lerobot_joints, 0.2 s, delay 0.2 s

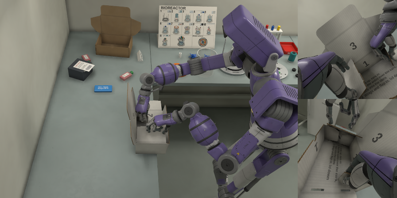R joints 68 30 -50 63 82 -67 -51, 550 -141 845, -11 1 -99, 39 92 -4, 0, tips 14 39 124, 19 51 125, 7 50 124, -10 43 55. L joints 42 13 -42 115 -8 -85 42, 498 25 931, 23 -1 -97, -97 4 -23, 60, tips 16 -10 124, 24 -85 126, 6 -85 125, -10 -40 66. Torso joints 479. Base. Camera 624 1122 2137, -5 -74 -67, -100 3 4
{"right_j1.pos": 68.2, "right_j2.pos": 29.5, "right_j3.pos": -49.7, "right_j4.pos": 62.6, "right_j5.pos": 82.0, "right_j6.pos": -67.1, "right_j7.pos": -50.6, "right_grip.pos": 0, "right_thumb_x.pos": 14.4, "right_thumb_y.pos": 38.9, "right_thumb_z.pos": 123.8, "right_index_x.pos": 19.0, "right_index_y.pos": 50.8, "right_index_z.pos": 124.7, "right_middle_x.pos": 7.3, "right_middle_y.pos": 50.4, "right_middle_z.pos": 123.7, "right_ring_x.pos": -9.8, "right_ring_y.pos": 43.5, "right_ring_z.pos": 54.9, "left_j1.pos": 42.4, "left_j2.pos": 13.1, "left_j3.pos": -41.9, "left_j4.pos": 114.6, "left_j5.pos": -7.9, "left_j6.pos": -84.6, "left_j7.pos": 41.8, "left_grip.pos": 63, "left_thumb_x.pos": 16.3, "left_thumb_y.pos": -10.0, "left_thumb_z.pos": 124.4, "left_index_x.pos": 23.6, "left_index_y.pos": -84.7, "left_index_z.pos": 125.6, "left_middle_x.pos": 6.3, "left_middle_y.pos": -85.3, "left_middle_z.pos": 125.4, "left_ring_x.pos": -9.8, "left_ring_y.pos": -40.3, "left_ring_z.pos": 66.2, "t1.pos": 479.1, "forward.pos": 0.0, "left.pos": 0.0, "turn_left.pos": 0.0}

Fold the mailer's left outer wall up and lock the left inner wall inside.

{"right_j1.pos": 68.6, "right_j2.pos": 28.1, "right_j3.pos": -50.1, "right_j4.pos": 58.7, "right_j5.pos": 82.3, "right_j6.pos": -67.6, "right_j7.pos": -52.1, "right_grip.pos": 0, "right_thumb_x.pos": 19.9, "right_thumb_y.pos": 70.4, "right_thumb_z.pos": 107.6, "right_index_x.pos": 19.7, "right_index_y.pos": 36.1, "right_index_z.pos": 117.7, "right_middle_x.pos": 4.4, "right_middle_y.pos": 36.7, "right_middle_z.pos": 116.5, "right_ring_x.pos": -9.9, "right_ring_y.pos": 43.4, "right_ring_z.pos": 55.2, "left_j1.pos": 46.9, "left_j2.pos": 13.0, "left_j3.pos": -38.7, "left_j4.pos": 109.5, "left_j5.pos": 5.6, "left_j6.pos": -87.6, "left_j7.pos": 34.2, "left_grip.pos": 66, "left_thumb_x.pos": 17.2, "left_thumb_y.pos": -6.6, "left_thumb_z.pos": 124.4, "left_index_x.pos": 23.6, "left_index_y.pos": -84.9, "left_index_z.pos": 125.6, "left_middle_x.pos": 6.3, "left_middle_y.pos": -85.9, "left_middle_z.pos": 125.4, "left_ring_x.pos": -10.3, "left_ring_y.pos": -40.2, "left_ring_z.pos": 66.2, "t1.pos": 478.2, "forward.pos": -0.2, "left.pos": 0.0, "turn_left.pos": 0.0}
